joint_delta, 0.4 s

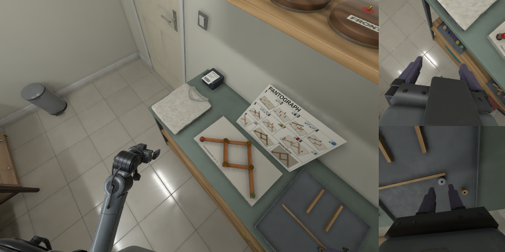R joints 74 107 -128 98 -37 -2 -62, 125 -634 81, 1 -1 -100, -63 -77 0, 33. L joints -27 -1 4 132 -7 -77 3, 369 261 158, 47 2 -88, 1 -100 -2, 94. Torso joints 570. Base. Camera 220 14 861, 42 10 -90, 23 -97 0

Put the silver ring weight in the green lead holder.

R497491496492501508495500 L500499501500500500499500 B500500500
